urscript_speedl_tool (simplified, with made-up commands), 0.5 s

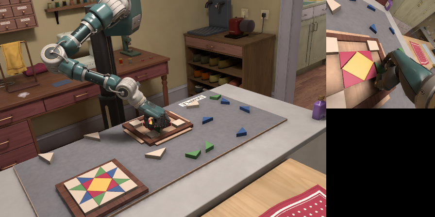R -79 627 1139, 0 100 0, 99 0 -14, 15, tips 17 25 107, 17 67 109, 7 44 69, -10 41 62, -21 39 56. Base. Camera 664, -4 42 90, 100 9 0

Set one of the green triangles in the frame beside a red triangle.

speedl(in_tool([-0.001, -0.002, 0.009, 0.00, 0.00, 0.00]), a=5)
rq_move(254)
set_thumb([0.000, 0.000, 0.000])
set_index([0.000, 0.000, 0.000])
set_middle([0.000, 0.000, 0.000])
set_ring([0.000, 0.000, 0.000])
set_little([0.000, 0.000, 0.000])
set_base([0.000, 0.000, 0.000])
